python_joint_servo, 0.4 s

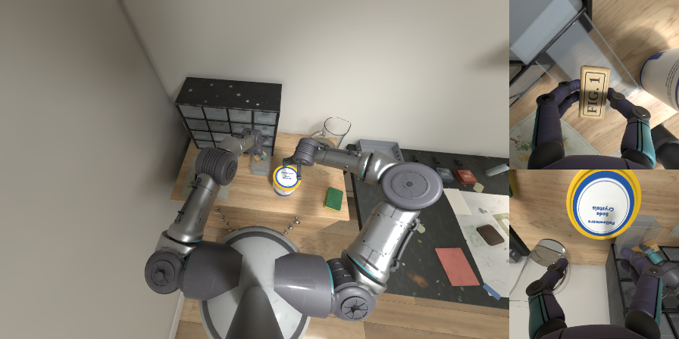R joints 128 26 51 106 -81 -56 -26, 384 -103 1001, 34 1 -94, -13 99 -4, 58, tips 0 -35 96, 8 34 97, -8 35 97. L joints 110 -13 11 55 3 -41 58, 462 30 904, 18 -18 -97, -70 -71 0, 23, tips 0 17 95, 8 -18 96, -8 -18 96. Torso joints 339. Camera 45 6 1559, 47 6 -88, 12 -99 0
right.servo_j([2.239, 0.455, 0.884, 1.857, -1.413, -0.978, -0.452])
right.gripper.move(0.058)
right.move_thumb(0.000, -0.035, 0.096)
right.move_index(0.008, 0.034, 0.097)
right.move_middle(-0.008, 0.035, 0.097)
left.servo_j([1.924, -0.229, 0.184, 0.966, 0.054, -0.723, 1.020])
left.gripper.move(0.023)
left.move_thumb(0.000, 0.017, 0.095)
left.move_index(0.008, -0.018, 0.096)
left.move_middle(-0.008, -0.018, 0.096)
torso.move(0.339)

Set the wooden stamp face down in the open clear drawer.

right.servo_j([2.264, 0.511, 0.876, 1.876, -1.406, -0.995, -0.495])
left.servo_j([1.885, -0.268, 0.175, 0.876, 0.055, -0.766, 1.052])
left.gripper.move(0.008)
left.move_thumb(0.000, 0.003, 0.090)
left.move_index(0.008, -0.008, 0.093)
left.move_middle(-0.008, -0.008, 0.094)
